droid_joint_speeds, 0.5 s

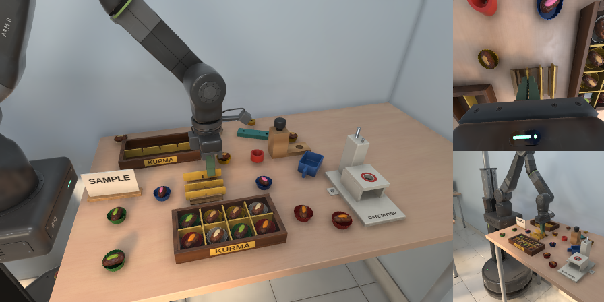R joints -8 46 94 0 39 8, 532 3 841, 0 0 -100, 1 -100 0, 2. Torso joints 464. Base. Camera 475 -540 1286, 15 80 -58, 98 -20 -2

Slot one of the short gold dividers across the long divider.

[-0.12, -0.20, 0.12, 0.00, 0.07, -0.29, 1.00, 0.000, 0.000, 0.000, 0.000]
